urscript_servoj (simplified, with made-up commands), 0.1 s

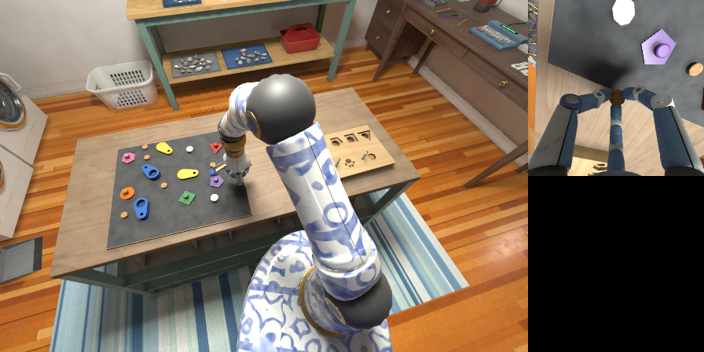R joints -42 42 -3 102 5 37 18, 408 302 72, 0 1 -100, 96 29 1, 19, tips 0 -17 146, 17 10 146, -14 8 146. Torso joints 542. Base. Camera -20 159 774, 53 6 -85, 12 -99 0
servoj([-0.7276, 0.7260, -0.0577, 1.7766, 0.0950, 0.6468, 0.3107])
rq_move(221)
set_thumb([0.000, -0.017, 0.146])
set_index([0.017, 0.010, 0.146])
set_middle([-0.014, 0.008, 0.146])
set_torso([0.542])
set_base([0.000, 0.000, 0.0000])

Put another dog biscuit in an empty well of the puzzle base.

servoj([-0.6144, 0.7242, -0.0565, 1.7763, 0.0859, 0.6521, 0.2063])
rq_move(248)
set_thumb([0.000, -0.011, 0.144])
set_index([0.009, 0.005, 0.142])
set_middle([-0.006, 0.004, 0.142])
